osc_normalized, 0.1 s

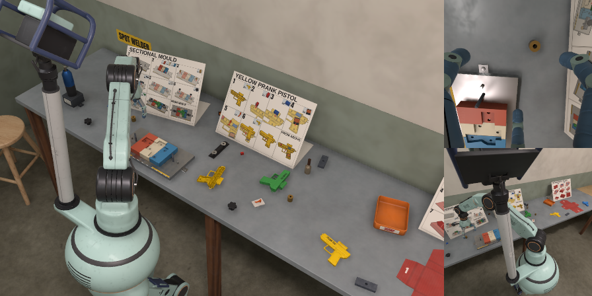R 454 422 108, -2 12 -99, 89 -44 -7, 123, tips 0 -75 147, 58 33 146, -58 33 147. Base. Camera -671 -900 1444, 59 43 -68, 58 -81 0

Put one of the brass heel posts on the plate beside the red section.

[0.061, 0.087, -0.043, -0.057, -0.002, 0.212, -0.43, 0.000, 0.008, 0.001, -0.022, -0.009, -0.001, 0.015, -0.015, -0.001, 0.000, 0.000, 0.000]
